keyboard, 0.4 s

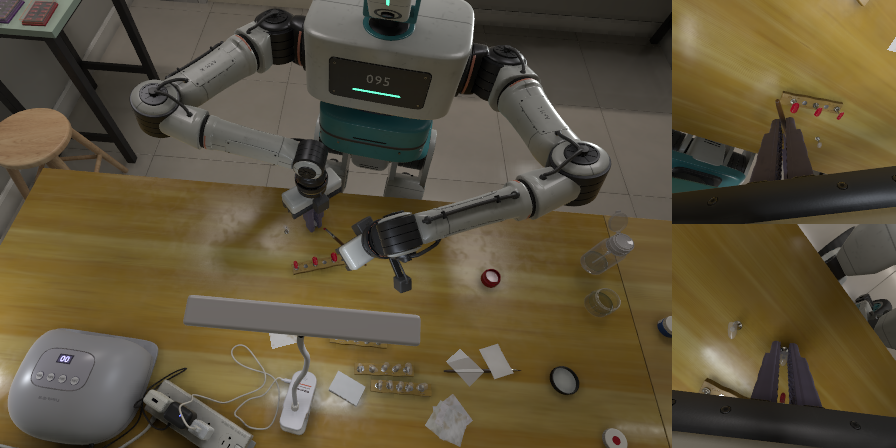R -33 878 495, 0 100 0, 81 -1 59, 11. L 51 787 385, -24 90 35, -81 1 -58, 7. Base. Camera 890, 2 87 49, 100 -3 0

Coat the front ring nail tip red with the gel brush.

R> x2 L> a9 f7 w8 x6
